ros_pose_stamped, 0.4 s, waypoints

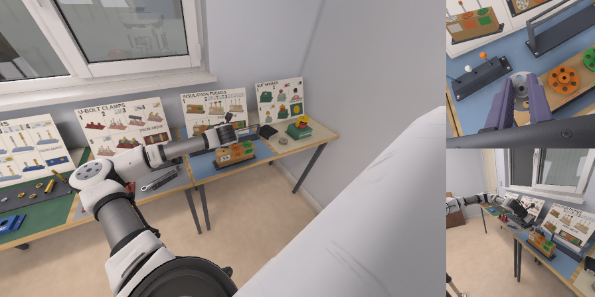R 702 -358 184, 63 -39 -67, -52 -85 0, 16. Base. Camera 239 -46 640, 61 -41 -68, -55 -83 0
pose: {position: {x: 0.7024, y: -0.3578, z: 0.1843}, orientation: {x: 0.880, y: -0.249, z: 0.390, w: 0.111}}
gripper: {position: 0.0164}
base: {forward: 0.0000, left: 0.0000, turn_left: 0.000}

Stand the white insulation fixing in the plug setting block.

pose: {position: {x: 0.7026, y: -0.3577, z: 0.1674}, orientation: {x: 0.880, y: -0.249, z: 0.390, w: 0.111}}
gripper: {position: 0.0000}
